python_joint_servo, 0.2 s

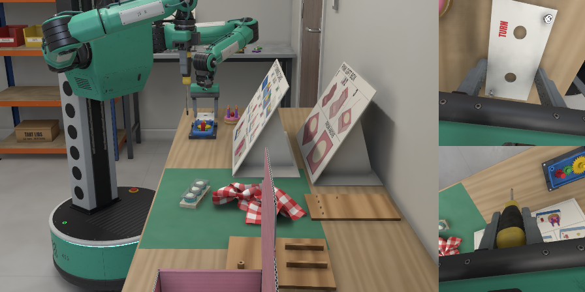R joints 111 35 -90 85 106 -104 -152, 630 -199 267, 0 -1 -100, -39 92 -1, 29. L joints 96 39 -105 125 88 -79 31, 445 127 12, 0 0 -100, -81 -58 0, 69. Torso joints 468. Base. Camera 1679 -1422 582, -57 75 -34, 80 60 -1
right.servo_j([1.929, 0.618, -1.565, 1.481, 1.841, -1.811, -2.651])
right.gripper.move(0.029)
left.servo_j([1.676, 0.680, -1.824, 2.175, 1.529, -1.371, 0.541])
left.gripper.move(0.069)
torso.move(0.468)
base.move(0.000, 0.000, 0.000)

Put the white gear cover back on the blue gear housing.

right.gripper.move(0.001)
left.servo_j([1.692, 0.681, -1.808, 2.177, 1.555, -1.386, 0.537])
left.gripper.move(0.059)
